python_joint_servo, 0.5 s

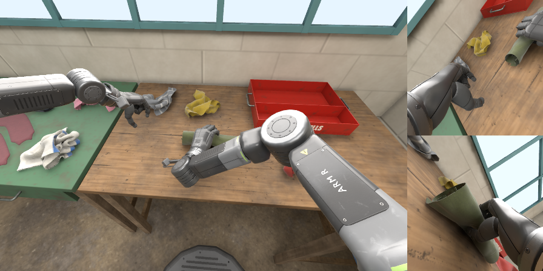R joints 83 -9 -129 80 -164 101 -68, 549 17 838, 60 -42 -68, 76 4 65, 21, tips 18 30 123, 21 65 124, 4 67 125, -13 70 121, -28 64 109. L joints 112 57 -123 97 90 -36 15, 544 278 934, 0 0 -100, -89 45 0, 31, tips 15 -15 124, 15 -79 125, 6 -43 75, -10 -40 66, -22 -39 60. Torso joints 285. Base. Head 4 46. Camera 96 9 1372, 66 5 -75, 7 -100 0
right.servo_j([1.447, -0.149, -2.246, 1.389, -2.863, 1.759, -1.195])
right.gripper.move(0.021)
right.move_thumb(0.018, 0.030, 0.123)
right.move_index(0.021, 0.065, 0.124)
right.move_middle(0.004, 0.067, 0.125)
right.move_ring(-0.013, 0.070, 0.121)
right.move_little(-0.028, 0.064, 0.109)
left.servo_j([1.960, 0.997, -2.149, 1.696, 1.563, -0.629, 0.253])
left.gripper.move(0.031)
left.move_thumb(0.015, -0.015, 0.124)
left.move_index(0.015, -0.079, 0.125)
left.move_middle(0.006, -0.043, 0.075)
left.move_ring(-0.010, -0.040, 0.066)
left.move_little(-0.022, -0.039, 0.060)
torso.move(0.285)
base.move(0.000, 0.000, 0.000)
head.move(0.070, 0.804)

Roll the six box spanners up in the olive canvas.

right.servo_j([1.439, -0.158, -2.255, 1.392, -2.859, 1.771, -1.184])
right.gripper.move(0.007)
right.move_thumb(0.017, 0.049, 0.117)
right.move_index(0.021, 0.055, 0.122)
right.move_middle(0.004, 0.063, 0.123)
right.move_ring(-0.013, 0.069, 0.121)
right.move_little(-0.028, 0.065, 0.109)
left.servo_j([1.958, 0.996, -2.150, 1.695, 1.562, -0.627, 0.254])
left.move_little(-0.021, -0.039, 0.059)
torso.move(0.286)
head.move(0.072, 0.804)
